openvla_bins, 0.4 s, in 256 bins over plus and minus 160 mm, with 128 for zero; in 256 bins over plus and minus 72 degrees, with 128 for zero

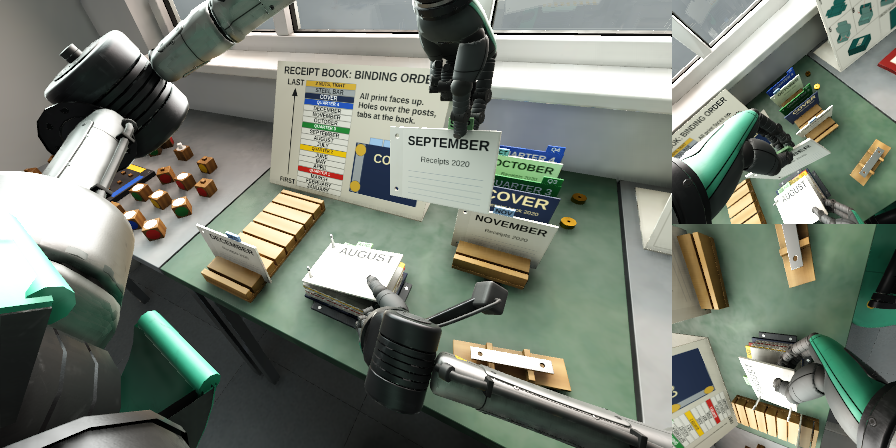R 61 100 481, -25 -44 86, 38 77 51, 10, tips 16 35 124, 23 60 125, 7 58 125, -10 42 58, -22 41 52. L 158 -122 383, 6 89 46, -61 40 -68, 0, tips 15 -40 124, 24 -53 125, 6 -54 125, -10 -43 56, -22 -42 51. Base. Head 38 36. Camera 1239, -12 -71 -70

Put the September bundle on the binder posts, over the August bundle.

149 131 125 128 128 128 38 128 128 128 128 128 128 128 129 128 128 127 132 128 127 131 89 118 133 115 133 135 0 128 128 128 128 128 128 128 128 128 128 128 128 128 128 128 128 128 128 128 128
